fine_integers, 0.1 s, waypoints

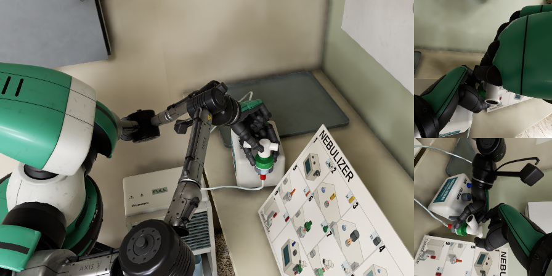R 529 177 211, 57 -9 -82, 16 99 0, 26, tips 15 18 124, 15 76 125, 6 43 74, -10 40 66, -21 39 59. L 537 181 144, 17 -78 -60, -97 -23 1, 24, tips 16 -19 124, 14 -72 125, 6 -44 66, -10 -40 58, -21 -40 53. Base. Camera 487 -606 867, -9 77 -64, 100 6 -7
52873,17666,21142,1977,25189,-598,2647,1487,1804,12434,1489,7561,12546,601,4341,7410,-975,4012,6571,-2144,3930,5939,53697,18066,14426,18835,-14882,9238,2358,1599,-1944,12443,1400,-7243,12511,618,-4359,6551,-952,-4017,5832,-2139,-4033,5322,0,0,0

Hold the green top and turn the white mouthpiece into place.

53484,17623,19587,2325,25197,-734,2644,1417,1745,12418,1483,7596,12543,591,4371,7372,-987,4010,6501,-2089,3957,5846,53605,18028,14364,18833,-14877,9241,890,1915,-5445,11244,2035,-3766,11241,618,-4459,6351,-956,-4092,5672,-2139,-4133,5122,56,17,2
